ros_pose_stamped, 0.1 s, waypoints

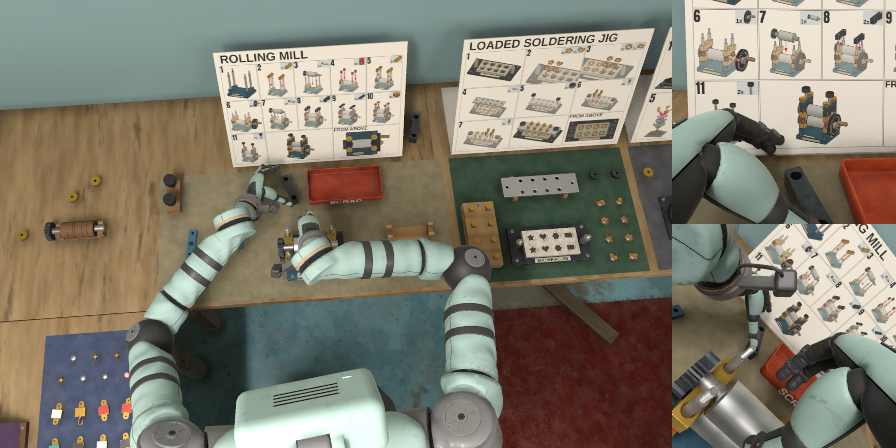R 484 0 143, 1 2 -100, 100 1 1, 52, tips 13 7 105, 18 72 106, 4 72 106. L 648 52 55, 21 -67 -71, -95 -30 1, 81, tips 13 11 103, 17 -88 105, 4 -90 106. Base. Camera 99 -22 1364, 32 -3 -95, -8 -100 1
right_pose: {position: {x: 0.4836, y: 0.0000, z: 0.1431}, orientation: {x: -0.705, y: -0.709, z: -0.009, w: 0.004}}
right_gripper: {position: 0.0524}
right_thumb: {thumb_x: 0.0125, thumb_y: 0.0068, thumb_z: 0.1048}
right_index: {index_x: 0.0178, index_y: 0.0719, index_z: 0.1058}
right_middle: {middle_x: 0.0038, middle_y: 0.0716, middle_z: 0.1056}
left_pose: {position: {x: 0.6483, y: 0.0518, z: 0.0554}, orientation: {x: 0.746, y: -0.545, z: 0.307, w: 0.228}}
left_gripper: {position: 0.0806}
left_thumb: {thumb_x: 0.0127, thumb_y: 0.0106, thumb_z: 0.1032}
left_index: {index_x: 0.0173, index_y: -0.0883, index_z: 0.1045}
left_middle: {middle_x: 0.0037, middle_y: -0.0896, middle_z: 0.1056}
base: {forward: 0.0000, left: 0.0000, turn_left: 0.000}

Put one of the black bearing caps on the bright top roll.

right_pose: {position: {x: 0.4828, y: -0.0100, z: 0.1731}, orientation: {x: -0.705, y: -0.709, z: -0.006, w: 0.008}}
right_thumb: {thumb_x: 0.0124, thumb_y: 0.0069, thumb_z: 0.1048}
right_index: {index_x: 0.0188, index_y: 0.0726, index_z: 0.1058}
right_middle: {middle_x: 0.0038, middle_y: 0.0717, middle_z: 0.1057}
left_pose: {position: {x: 0.6520, y: 0.0364, z: 0.0404}, orientation: {x: 0.742, y: -0.550, z: 0.305, w: 0.231}}
left_thumb: {thumb_x: 0.0127, thumb_y: 0.0107, thumb_z: 0.1035}
left_index: {index_x: 0.0174, index_y: -0.0893, index_z: 0.1045}
left_middle: {middle_x: 0.0028, middle_y: -0.0893, middle_z: 0.1055}
base: {forward: 0.0000, left: -0.0001, turn_left: 0.000}
